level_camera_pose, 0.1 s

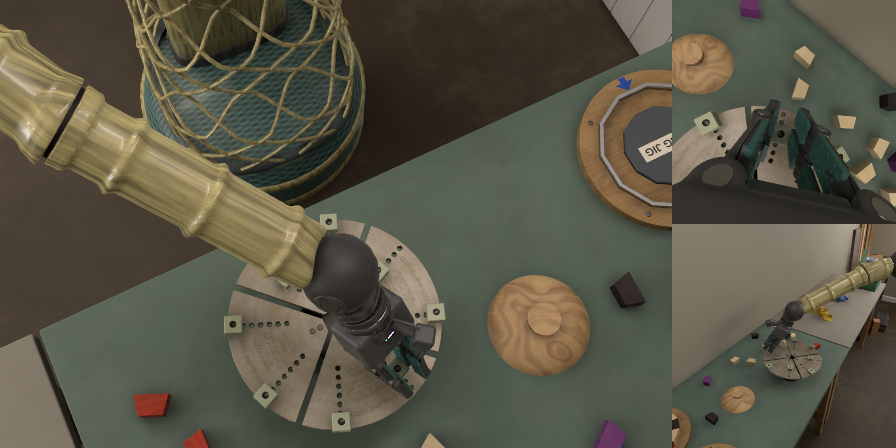R 86 1133 183, 35 88 -31, -66 0 -75, 22. Camera 1290, 0 95 32, 100 0 0
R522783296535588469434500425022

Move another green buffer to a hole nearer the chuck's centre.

R518784299535588469434500425000
